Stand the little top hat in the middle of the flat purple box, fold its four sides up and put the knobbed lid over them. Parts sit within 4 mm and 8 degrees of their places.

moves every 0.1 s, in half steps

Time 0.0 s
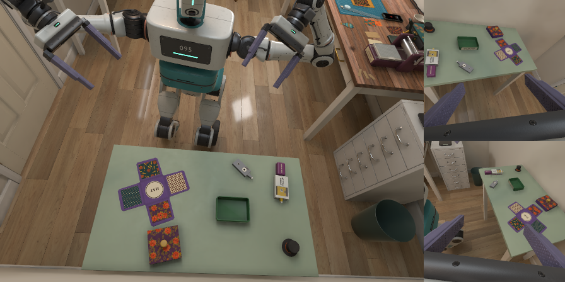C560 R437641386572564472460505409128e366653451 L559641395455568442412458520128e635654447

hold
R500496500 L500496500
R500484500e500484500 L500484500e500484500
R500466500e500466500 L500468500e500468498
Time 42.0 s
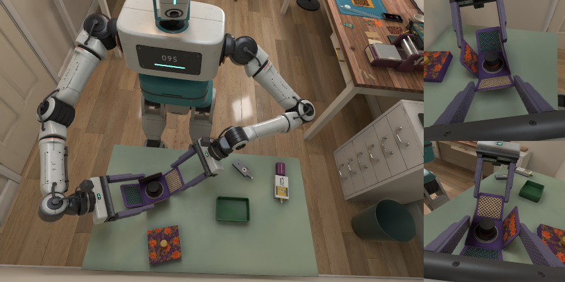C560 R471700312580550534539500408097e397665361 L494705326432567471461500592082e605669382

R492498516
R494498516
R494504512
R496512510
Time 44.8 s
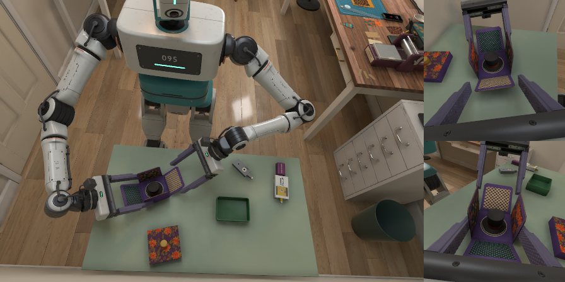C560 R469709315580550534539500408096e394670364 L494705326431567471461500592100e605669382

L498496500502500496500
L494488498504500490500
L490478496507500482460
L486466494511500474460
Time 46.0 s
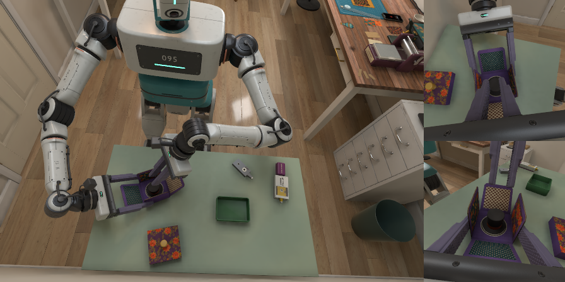C560 R469709315580550534539500408096e394670364 L474690317454587481461500592020e572659351

L435498474500500496500
L435500474500500496500
L437506474500500498500
L441516476
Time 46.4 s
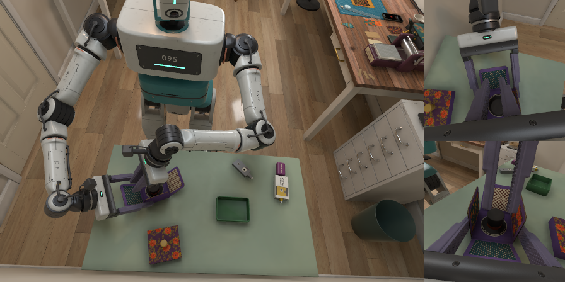C560 R469709315580550534539500408096e394670364 L460690311457588482461500592020e556656347

L447524477500500500500
L449530477
L453534481
L460536485
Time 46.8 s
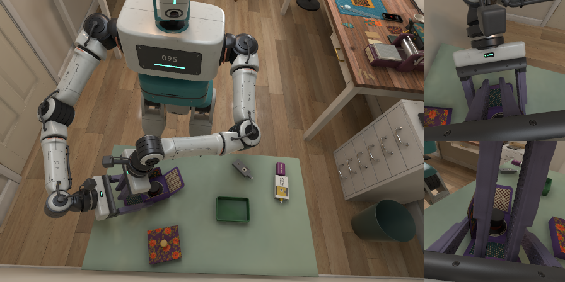C560 R469709315580550534539500408096e394670364 L449696307457589483461500592020e545656346

L472534489
L484534492
L496526498
L508512504
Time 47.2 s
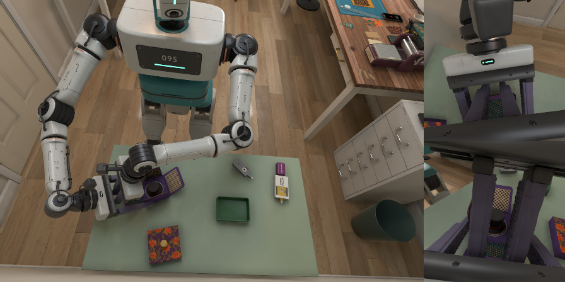C560 R469709315580550534539500408096e394670364 L444704305457588482461500592020e541659347

L518496505
L522484507
L526478509
L528478511
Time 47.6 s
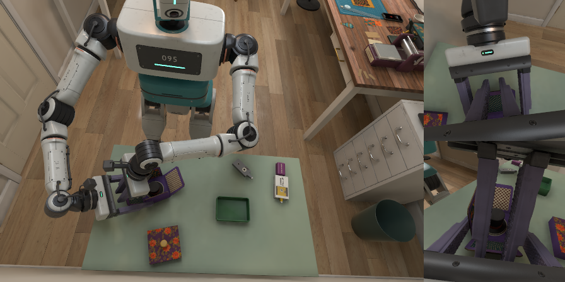C560 R469709315580550534539500408096e394670364 L449701307457588482461500592020e546659347

L530482513
L530486513
L530492513
L532496513
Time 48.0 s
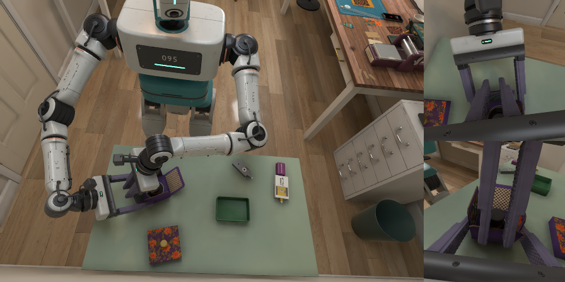C560 R469709315580550534539500408096e394670364 L456697310456588482461500592020e553658347

L534498513
L532502513
L524502511
L514502506
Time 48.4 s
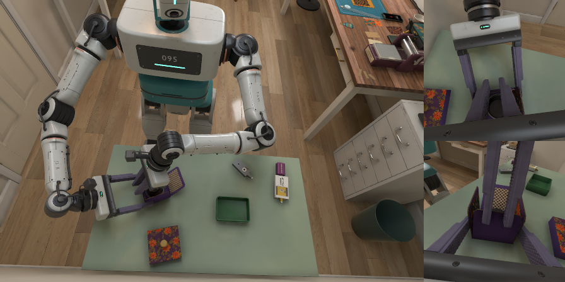C560 R469709315580550534539500408096e394670365 L462697312457588482461500592020e560659348

L506500502
hold
hold
R500500500500500500490 L500500500
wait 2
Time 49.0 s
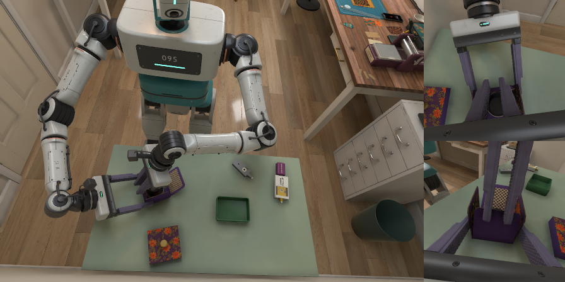C560 R469709315580550534539500408096e394670364 L463697313457588482461500592020e560659348

hold
hold
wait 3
L498496500
L496490500
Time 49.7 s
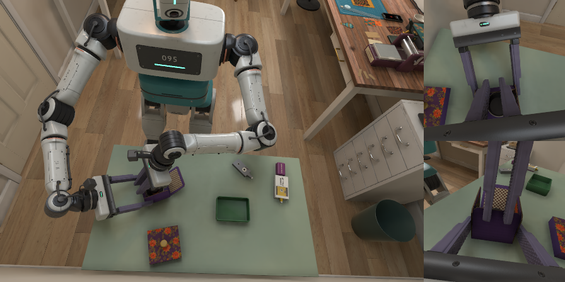C560 R469709315580550534539500408090e394670364 L463697313457588482461500592020e560659348

L498478500
L504466500
L524458507498498502500
L544456511498498502510
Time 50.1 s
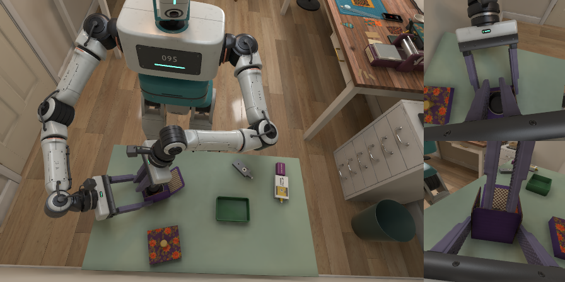C560 R469709315580550534539500408090e394670364 L465691313456588481461500592020e562656348

L558464496498498504500
L561478472496496508518
L554492440496494510500
L546500415496494512519
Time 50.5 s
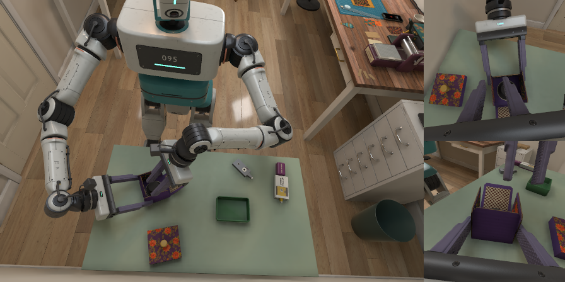C560 R469709316580550534539500408090e394670365 L477685308452585477458501591038e573656351

L539506403494494512500
L541508401492494512500
L543514407494494512500
L546520417494494510500
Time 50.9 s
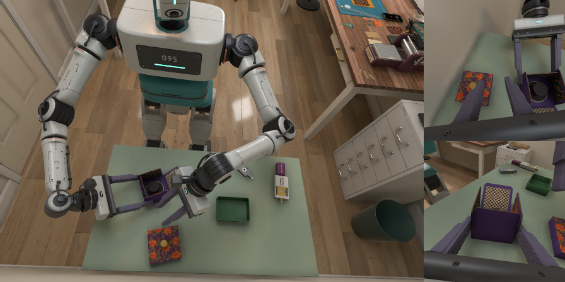C560 R469709315580550534539500408090e394670365 L487687287445579472454500589044e576658353

L542524435494494508500
L537524453496494506500
L525518471
L512508484
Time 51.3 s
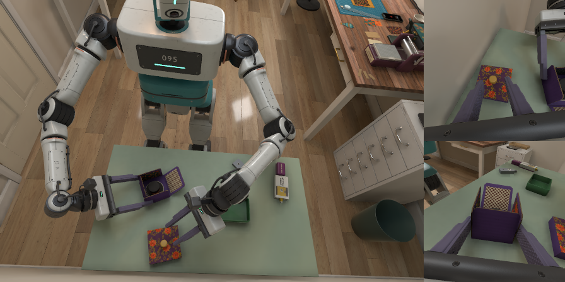C560 R469709315580550534539500408090e394670365 L495692276443576469451500587044e578661354

L504504494498500500500
hold
hold
hold
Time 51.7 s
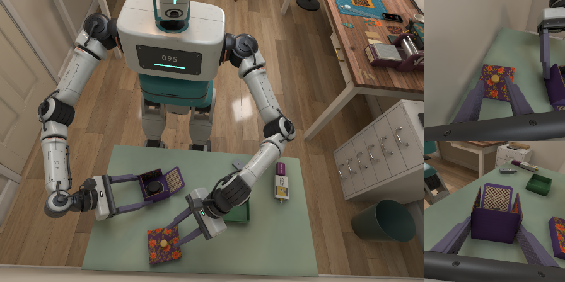C560 R469709315580550534539500408090e394670364 L495692275443575468451500587044e578661354

L494508498
L486520494
L478534489
L474542485500500500492
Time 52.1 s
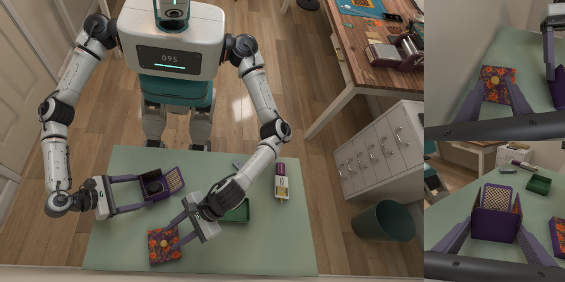C560 R469709315580550534539500408090e394670364 L492698273443576468451500587044e575662354

L474544487
L476542487
L482532491
L488520494
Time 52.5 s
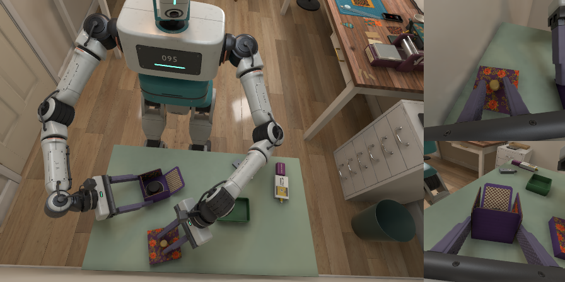C560 R469709315580550534539500408090e394670364 L487705271443576468452500587036e569665353

L494510496
hold
hold
L500500500500500500480
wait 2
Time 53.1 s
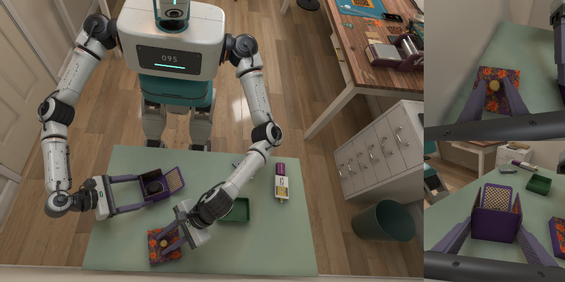C560 R469709315580550534539500408090e394670364 L487707270443576468451500587036e568666352

hold
hold
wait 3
L500490500
L500480502
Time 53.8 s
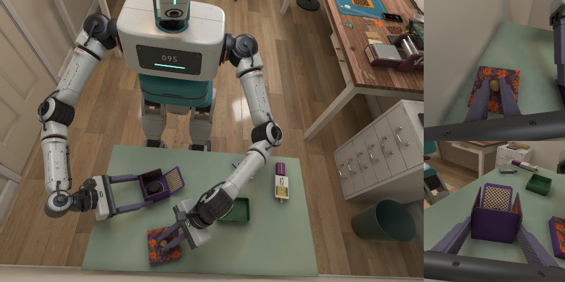C560 R469709315580550534539500408090e394670365 L487706270443576468451500587021e568665352

L502466512500498502500
L505456526498498506500
L507448544496496510500
L510446562496494514500
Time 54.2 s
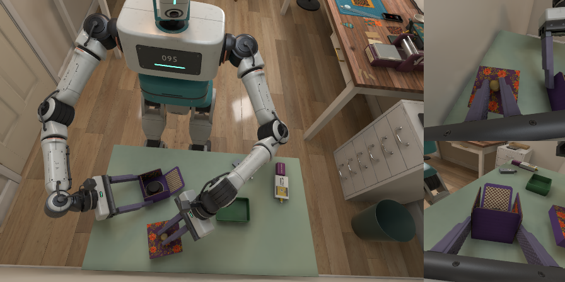C560 R469709315580550534539500408090e394670364 L487697276441573465449500586021e575665355

L512448580495492520500
L513454592495492524500
L515460598495490528500
L515464598493490528500
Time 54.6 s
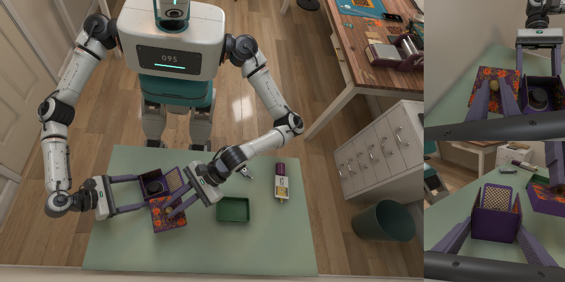C560 R469709315580550534539500408090e394670364 L490686295432560457443495582021e593668367

L515472598493490528500
L515480594493490526500
L512492586495492522500
L508500576496496516500
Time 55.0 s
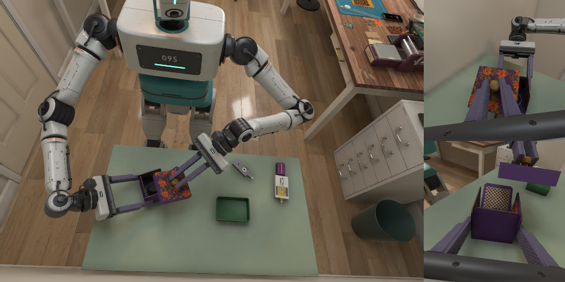C560 R469709315580550534539500408090e394670364 L493682315426544448439489578021e606671386

L506506560496498512500
L503508542498498508500
L503506524
L500502510
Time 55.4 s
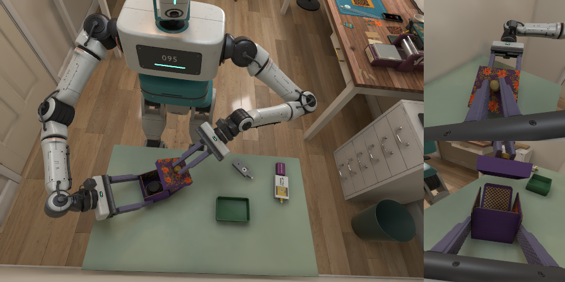C560 R469709315580550534539500408090e394670365 L494683325425538447438486577021e611671395

L500502502500500500500
hold
hold
L500500500
L500502500
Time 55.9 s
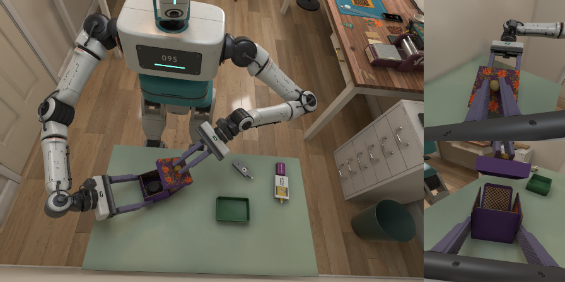C560 R469709315580550534539500408090e394670364 L494683326425538447438486577021e611671395

L500510500
L500520500
L498528500
L496532498
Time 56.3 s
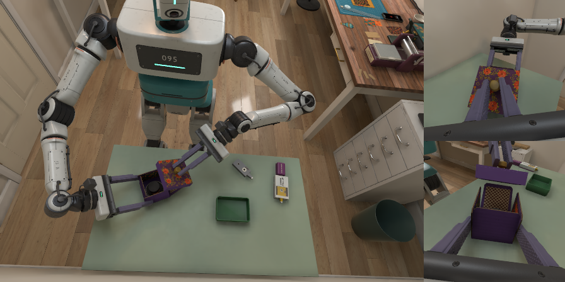C560 R469709315580550534539500408090e394670364 L494688326425538447438486577021e610673396

L488526494
L480514491
L476502489504500492500
L474494487506500486500
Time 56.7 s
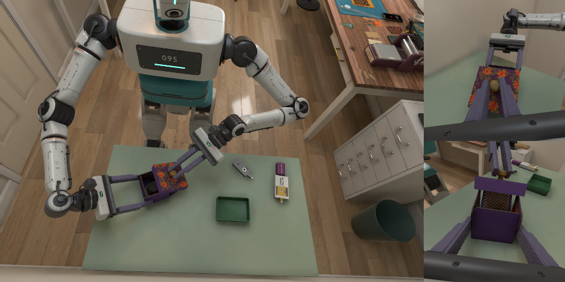C560 R469709315580550534539500408090e394670364 L489690323426542447438487577021e606678393

L472490489507500482500
L472490489507500482500
L472490489507500482500
L472490489508500484500
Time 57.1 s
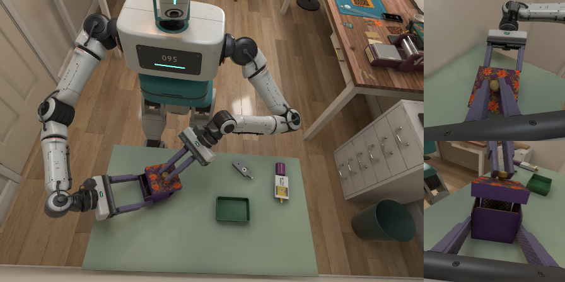C560 R469709315580550534539500408090e394670364 L483688321433554450436491577021e596680379

L470490489506500486500
L470494489504500488500
L470496487504500490500
L470498489504500490500
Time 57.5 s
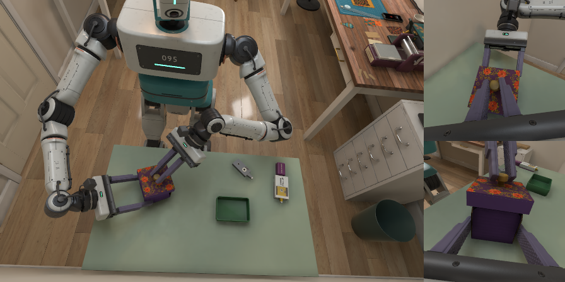C560 R469709315580550534539500408090e394670364 L476687318438562452436494576021e585678368

L476504491506500484500
L484510492509498478500
L490508494509498478500
L494506498507500482500
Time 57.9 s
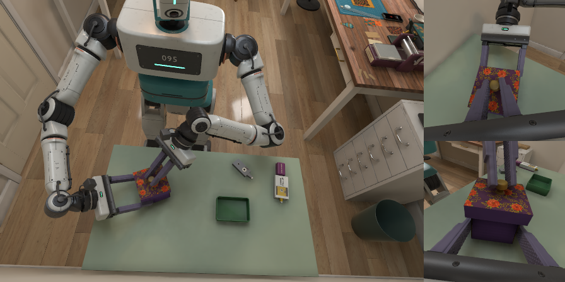C560 R469709315580550534539500408090e394670364 L473689317449574456435500576021e574674359

L498504500504500490500
hold
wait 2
R500500500500500500528
L500500498
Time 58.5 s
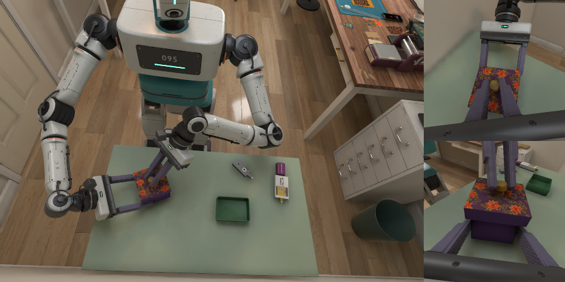C560 R469709315580550534539500408090e394670364 L473689317451576457435501576021e572672357

L500502498500502500500
hold
hold
R496498498498500502500 L500502500
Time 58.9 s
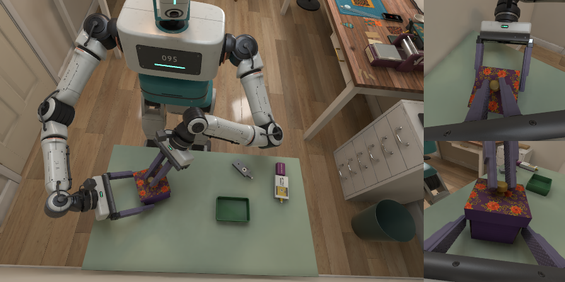C560 R469709315579550534539500408118e394670364 L473689316450576458435500576021e572672357

R480496491496500508500 L500504500
R462492485494500514500 L500508500
R447484479493502518500 L500512500
R439476476493500520500 L500512500
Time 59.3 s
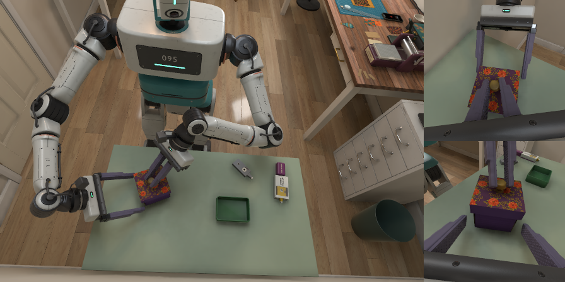C560 R460706312574560531539500408118e392665364 L473691316450576457435501576021e573673357

R435462474495500518500 L500508500
R435454474494500514500
R443454478494500510500
R455464481496500508500
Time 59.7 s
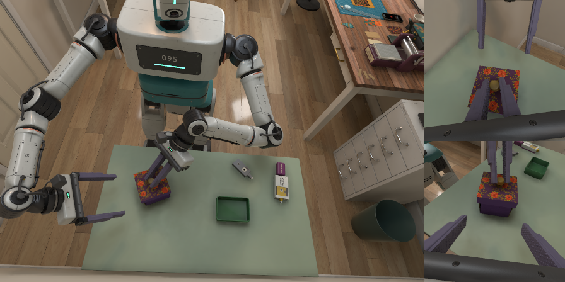C560 R447696306567568528539500408118e390656362 L473692316450576457435500576021e573674358

R474478489 L500500500
L500500500500500500539
R500500500
hold
hold
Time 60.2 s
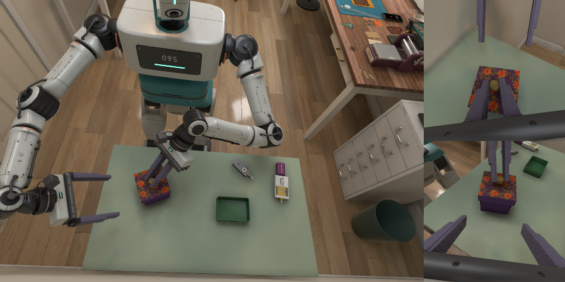C560 R445695305566569528539500408118e390653361 L473692316450576457435500576021e573674358

hold
hold
hold
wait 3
L502494502
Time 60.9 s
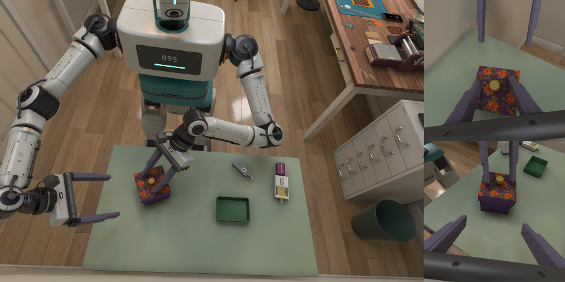C560 R445695305566569528539500408118e390653361 L473692316450576457435500576060e573674358

L506484506500500500516
L516468514
L525452519500500500534
L533438527
